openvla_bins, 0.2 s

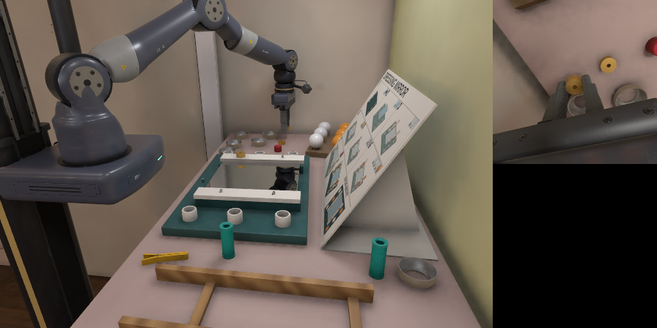R 139 -136 1188, 5 92 38, -36 37 -86, 23. Base. Camera 375, -5 -93 -37

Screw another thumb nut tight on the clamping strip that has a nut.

122 93 113 128 128 128 0 128 128 128
